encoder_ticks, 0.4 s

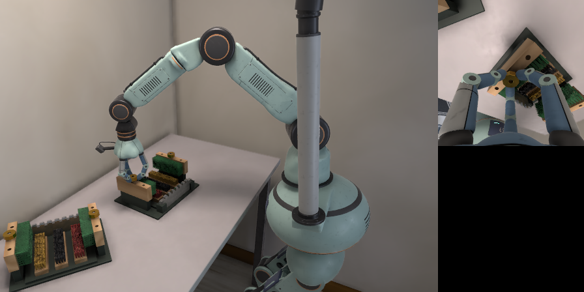R joints -25 36 86 -5 51 111, 500 231 125, 0 -1 -100, 11 -99 1, 21, tips 0 -17 145, 14 10 145, -19 9 145. Torso joints 277. Base. Camera -184 966 714, 39 -81 -44, -90 -44 2
1769,2460,3032,1992,2623,3313,21,0,-17,145,14,10,145,-19,9,145,277,0,0,2048

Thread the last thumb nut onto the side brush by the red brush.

1767,2459,3036,1991,2620,3897,21,-1,10,127,-21,-8,116,20,-13,112,276,0,0,2048
